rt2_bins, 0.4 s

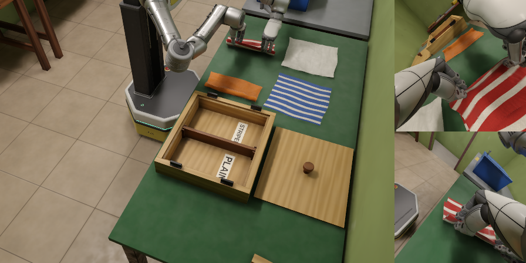R 457 -77 41, 0 0 -100, 0 100 0, 2, tips 17 39 134, 25 52 135, 7 62 134, -11 54 132. L 614 -77 42, 0 0 -100, 0 100 0, 0, tips 16 -38 136, 26 -53 135, 7 -53 137, -11 -52 132. Base. Camera 800 -1476 1064, -23 59 -77, 93 37 1

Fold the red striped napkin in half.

0 128 109 117 128 128 128 255 128 128 128 128 128 128 128 128 128 128 128 128 128 109 117 128 128 128 255 128 128 128 128 128 128 128 128 128 128 128 128 128 128 128
